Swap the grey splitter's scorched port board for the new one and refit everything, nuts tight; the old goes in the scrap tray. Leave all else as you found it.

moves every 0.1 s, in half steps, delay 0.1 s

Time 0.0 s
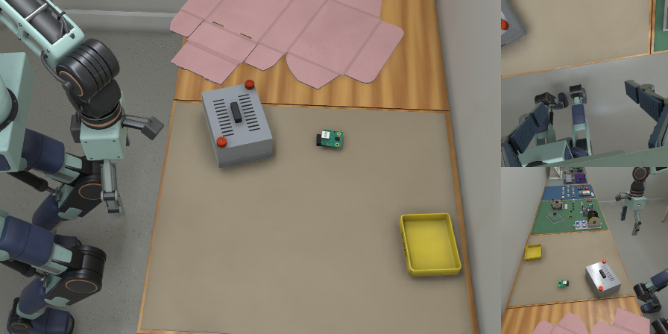C555 R438747422500600500506500400138e370649471

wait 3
Re507500510
hold
Re509500513
hold
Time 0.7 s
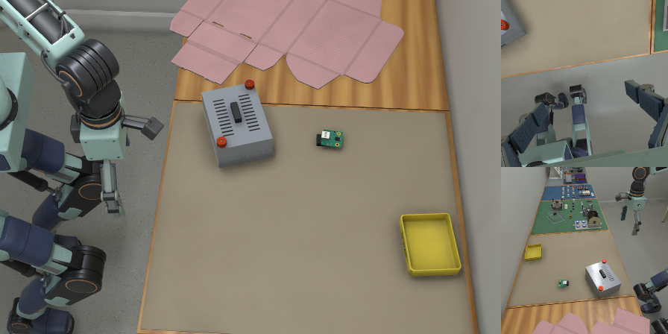C555 R438747422500600500506500400138e372649473

Re509502513
hold
Re512502516
hold
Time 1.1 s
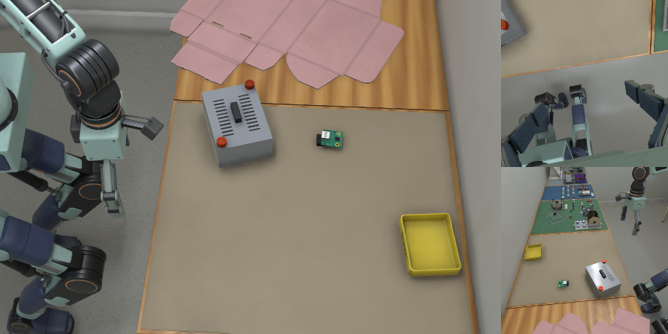C555 R438747422500600500506500400138e374649476

R502498509e506500515
R497492527e482496513
R497482554
R494474576
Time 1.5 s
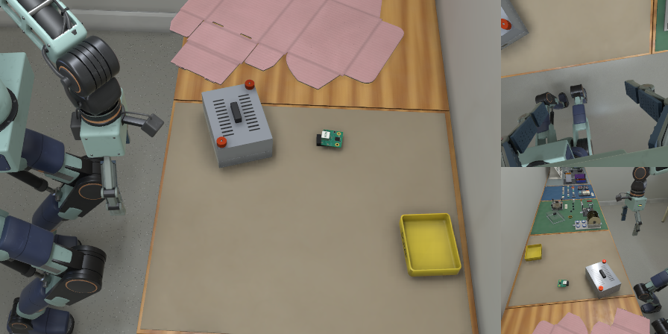C555 R438746427500600500506500400138e370648478

R494470594
R493468602
R493466602
R493466599
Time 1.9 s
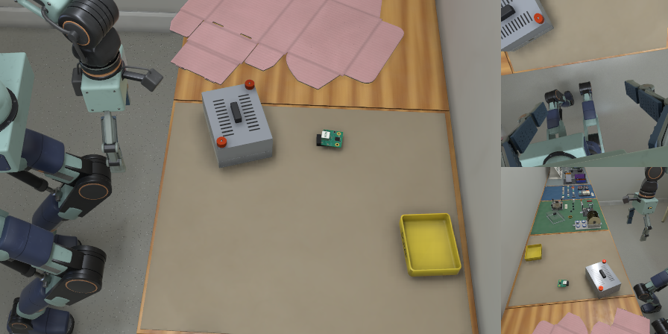C555 R436738450500600499506499400138e354647475

R492468600
R491468599
R489468600e475502483
R487468601
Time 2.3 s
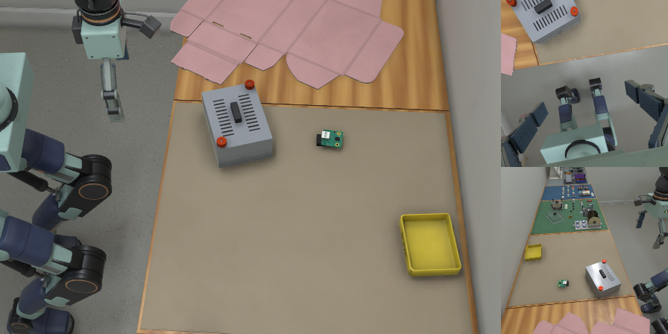C555 R434732468500600499506499400138e347647472

R486468602
R485468601
R483468599
R483468599
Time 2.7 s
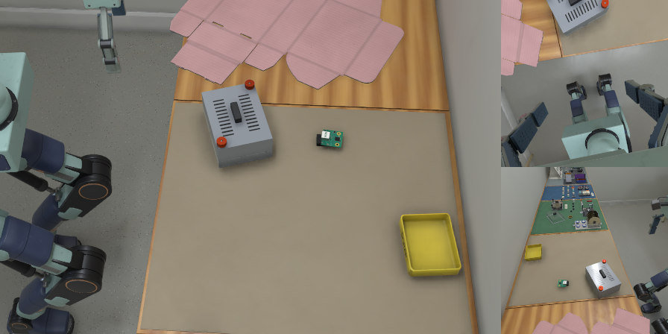C555 R431725490500600499506499400138e345647471

R486472592
R488478571
R493486548
R497492522
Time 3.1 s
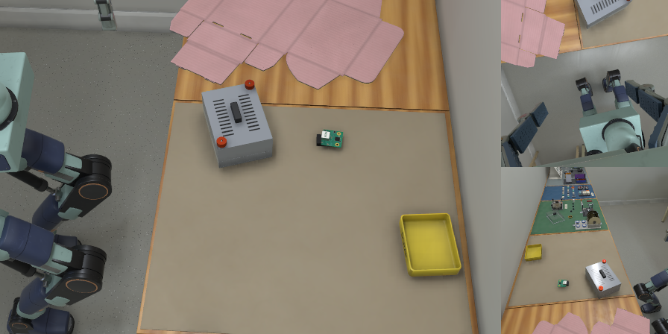C555 R428720508500600499506499400138e347647473

R499498506
R500500500
hold
hold
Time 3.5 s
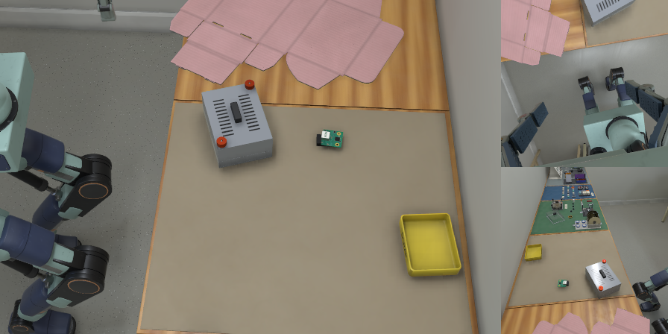C555 R427719510500600500506500400138e347647473

B504495498
B509489495
R503500498500502500500 B515482492
R502500499 B520476490
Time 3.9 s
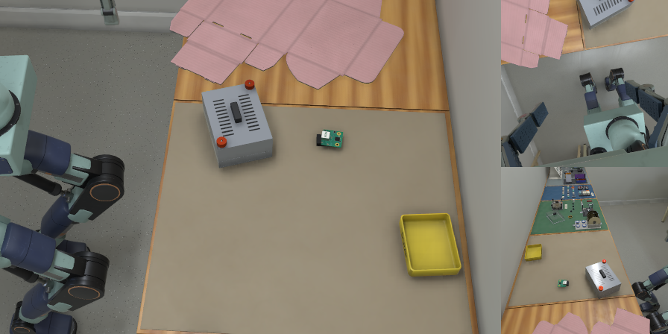C555 R432719505500600500504500400138e351647469

R500500500500500500500 B524471487
B526468486
B527466485
B528466485
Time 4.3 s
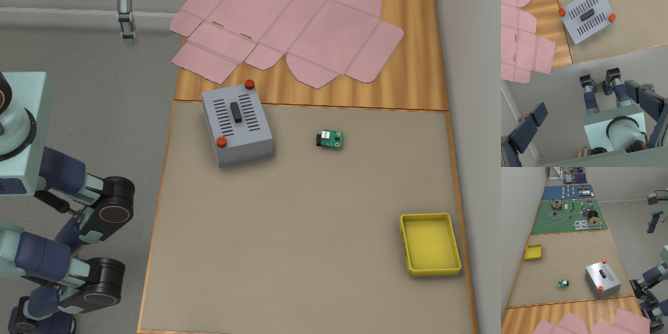C555 R444719488500600500500500400138e362647456

B527467485
B524470487
B521474489
R500500500 B517480491
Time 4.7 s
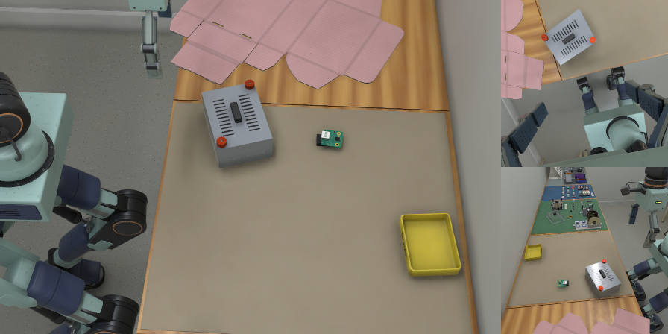C555 R456719472500600500496500400138e373647443

B511486494
B505493497
B506497499
B517497500
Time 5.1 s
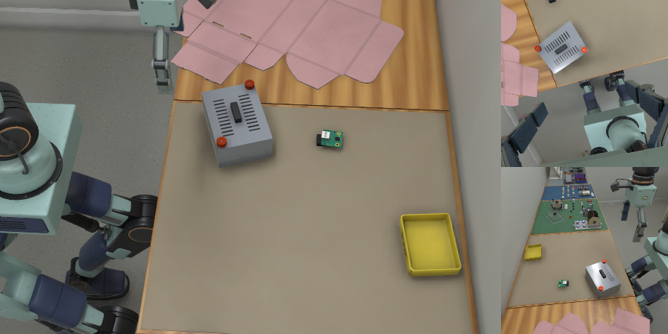C555 R459719466500600500495500400138e376647439

B533493500
B545490500
B550488500
B546489500
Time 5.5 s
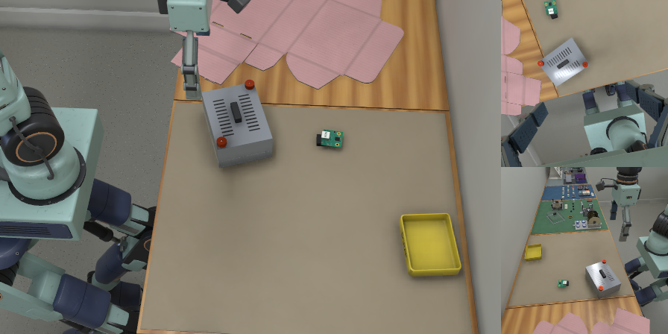C555 R479719461500600500495500400138e393647434

B535492500
B519496500
hold
hold
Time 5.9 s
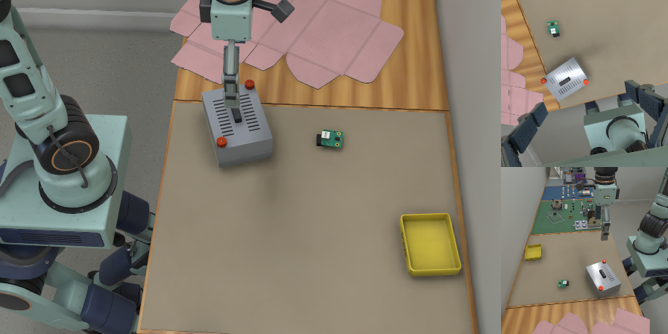C555 R487719459500600500495500400138e403647432

hold
hold
hold
R500502500500502500460
R497514500500516500460
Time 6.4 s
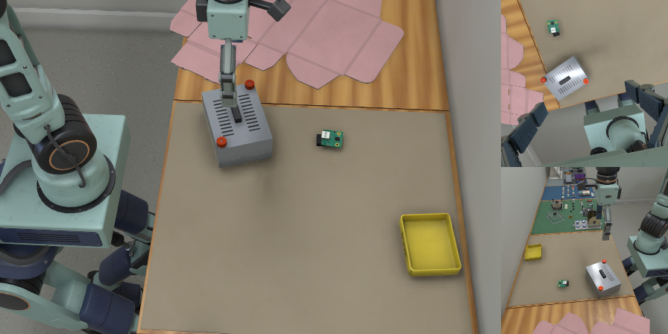C555 R486719459500600500495500400138e403647432

R494530502500534500460
R491546502500552500460
R490556500502564499460
R488562501502570499460
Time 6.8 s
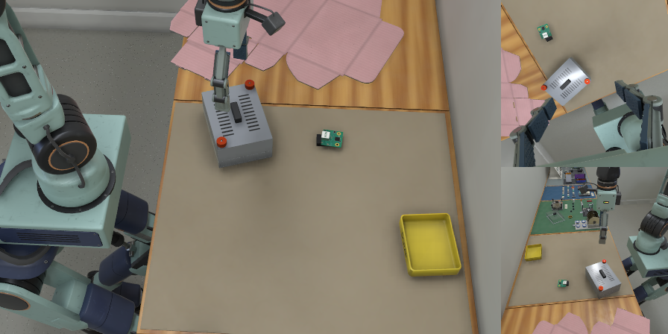C555 R485728459500600500460500408091e402647432

R488562501500572500460
R490560503500570500460
R488560501500570500469
R488560501502572499500e508500497
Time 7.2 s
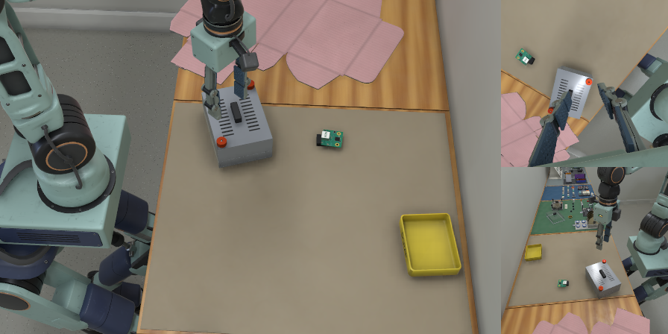C555 R482740460500600500423500436040e402647434

R490560503502570499500e511500495
R488560501500570500500e513500501
R488558501500566500500e514498505
R491546502500554500500e512498503
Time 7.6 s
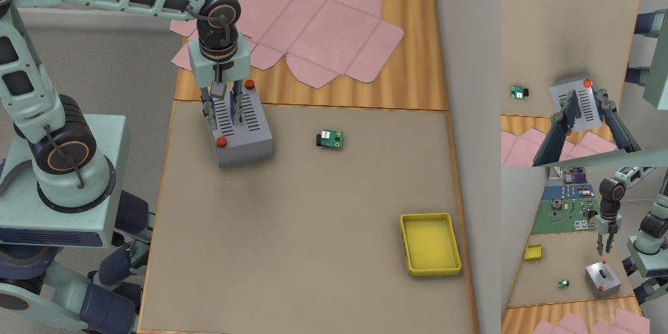C555 R480755460500600500400500490030e405647434

R493532500500540500500e508500501
R497516500500522500500e504500499
Re500498500
R500500500
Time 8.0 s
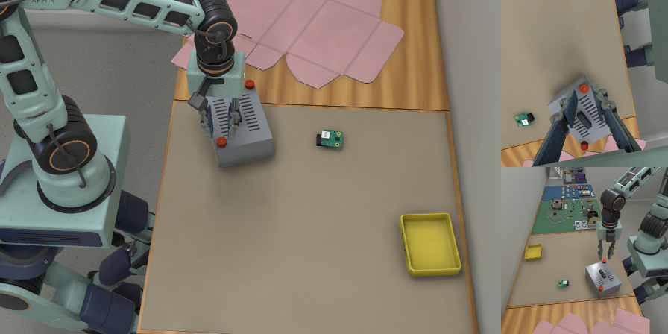C555 R479759460500600500400500509030e407647434

hold
hold
hold
R500520500
R500540500
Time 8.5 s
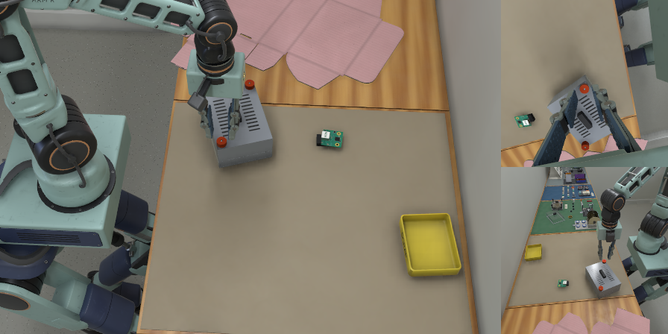C555 R479761460500600500400500509030e408647435

R500538500
R500524500
hold
hold
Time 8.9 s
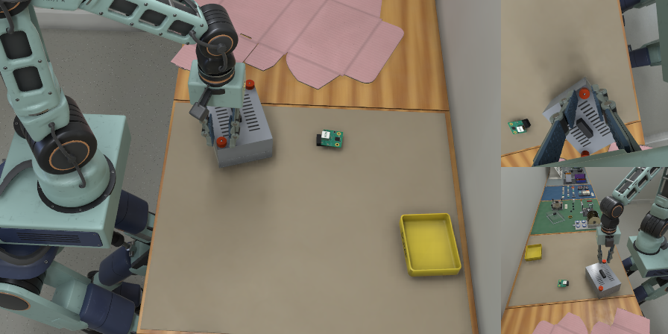C555 R479767460499600500400499509030e411646437

R500500500
R500500500502498499470
hold
R500500500500500500500
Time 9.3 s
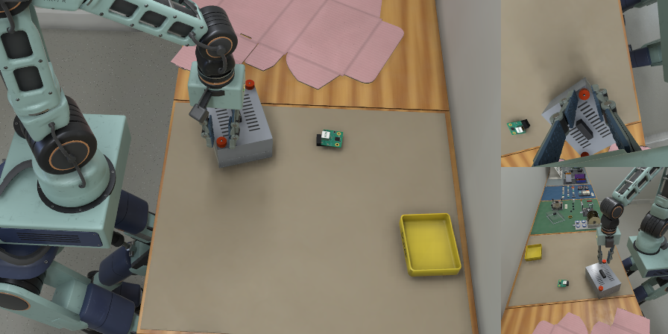C555 R479767460500600500400500508031e410646436

hold
hold
hold
hold
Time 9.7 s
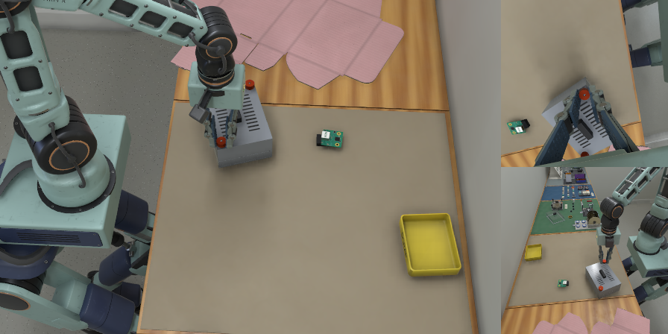C555 R479767460500600500400500509019e411646436

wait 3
R500502500
R500504500500498500500
R500506500500484500500
R500506500500468500500e505500494
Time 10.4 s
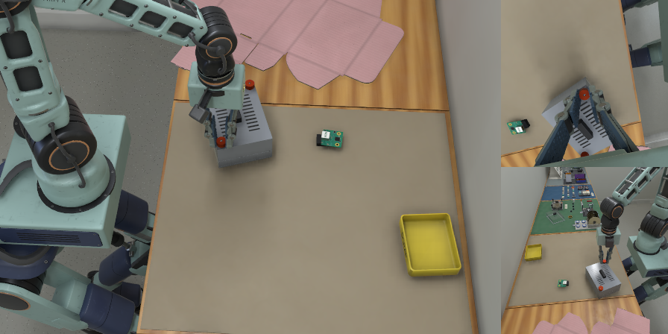C555 R479767460500600500400500507018e411646437

R500506500500452500500
R500506500500444500500
R500506500500462500500
hold
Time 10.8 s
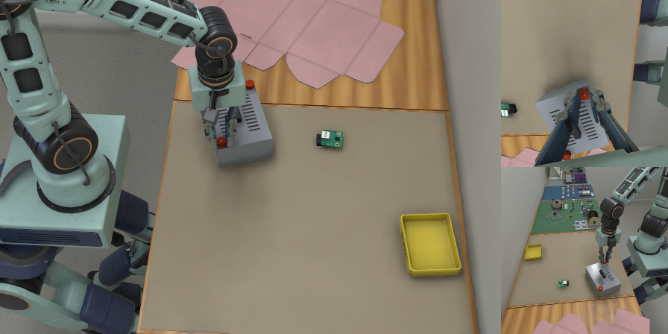C555 R479767460500600500404500472018e411646435

hold
R500506500500452500500
R500506500500404500500
R500504500499388498500
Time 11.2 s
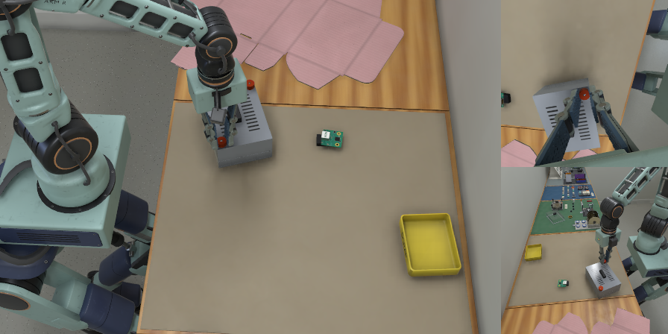C555 R479767460500600500414500449018e411646435

R500504500499386498500
R500504500500386500500
R500504500498384501500
R500502500498384501500
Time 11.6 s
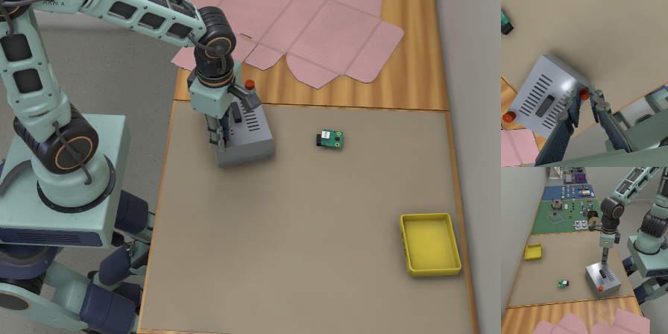C555 R479767460500600500481500402018e411647435

R500502500500384500500
R500502500500384500500
R501502502500384500500
R501502502500386500500
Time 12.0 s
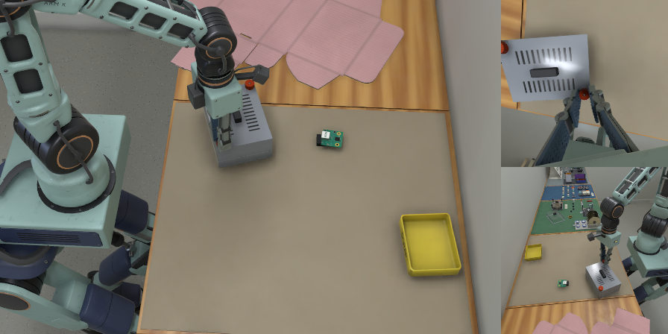C555 R479767460500600500562500422018e411647434

R501500502500386500500
R500500500499386498500
R500500500499386498500e503500490
R500500500500386500500
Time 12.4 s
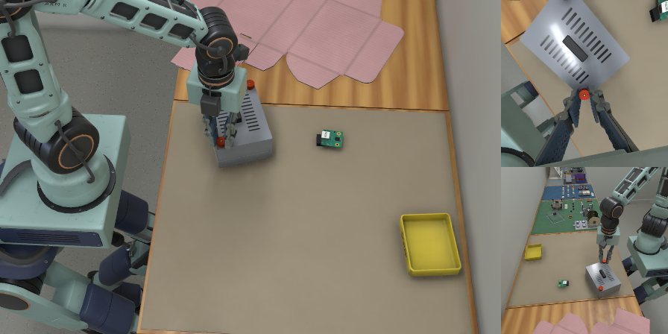C555 R479767460500600500600500506018e412647433

R500500500500392500500
R500498500500426500500
R500498500500470500510
R500498500500534500500
